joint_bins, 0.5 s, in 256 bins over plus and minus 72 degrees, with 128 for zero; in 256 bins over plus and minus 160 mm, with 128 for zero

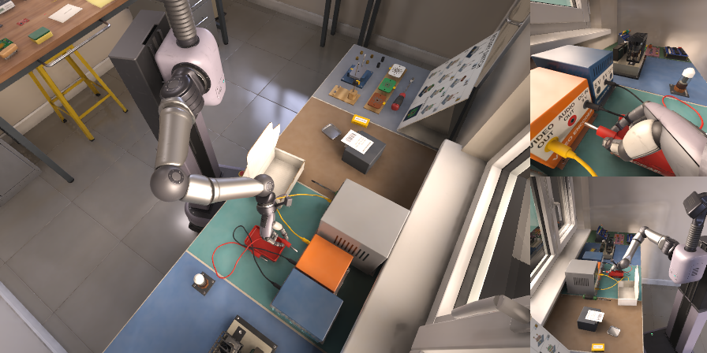R joints 104 81 37 117 28 76 13, 416 -420 56, 66 -13 -74, -41 -89 -21, 4, tips 14 27 104, 13 50 106, 6 37 54, -9 36 48. Torso joints 808. Base. Camera 464 -732 1003, -14 49 -86, 98 21 -4

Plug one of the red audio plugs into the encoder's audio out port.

128 127 128 124 126 122 124 0 128 128 128 128 128 128 128 128 128 128 128 128 128 128 128 128
